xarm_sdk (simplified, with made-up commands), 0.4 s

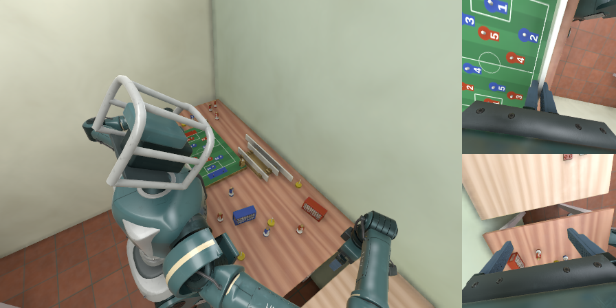R 461 -389 209, 0 0 -100, -100 -3 0, 110. L 203 440 123, 0 -6 -100, -100 -1 1, 7. Base. Camera 10 -395 925, 38 59 -72, 85 -53 1
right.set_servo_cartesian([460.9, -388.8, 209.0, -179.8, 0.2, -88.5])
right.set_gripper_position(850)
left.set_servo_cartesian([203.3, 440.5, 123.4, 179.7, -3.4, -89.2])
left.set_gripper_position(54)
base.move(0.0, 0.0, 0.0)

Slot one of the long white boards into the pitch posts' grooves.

right.set_servo_cartesian([461.3, -388.7, 208.6, -179.9, 0.2, -88.5])
left.set_servo_cartesian([199.9, 443.0, 113.4, 179.5, -3.2, -89.2])
left.set_gripper_position(2)
base.move(-0.1, 0.2, 0.0)
